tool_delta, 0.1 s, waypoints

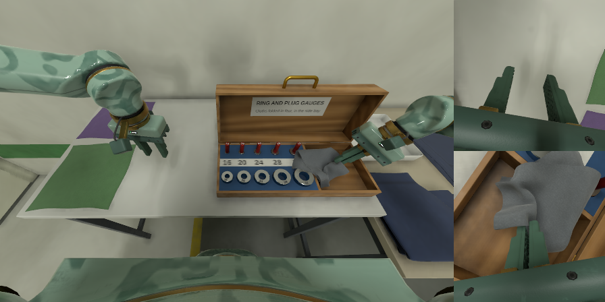R 358 405 253, -46 89 -1, -68 -35 64, 3. L -201 351 248, -1 100 0, -99 -1 12, 38. Base. Head 0 54. Camera 479, 0 81 58, 100 0 0

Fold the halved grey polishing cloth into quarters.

R477479507492507500502 L500500500499500500500 B500500500 E505500
